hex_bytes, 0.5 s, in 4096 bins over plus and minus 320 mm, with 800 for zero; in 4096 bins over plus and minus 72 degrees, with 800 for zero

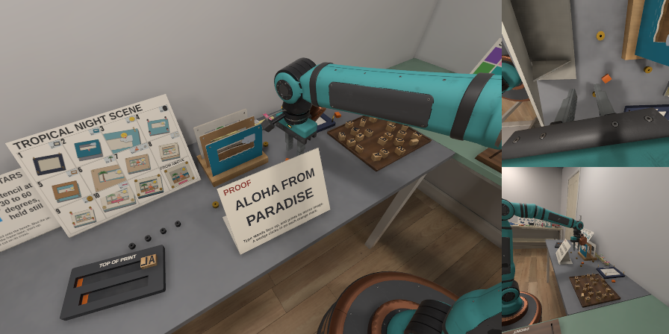R 105 495 530, 6 100 4, -62 0 79, 33. Base. Camera 632, -4 73 68, 100 6 0

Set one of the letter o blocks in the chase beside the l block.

4C26ED8CD7D48256EFB32800800800
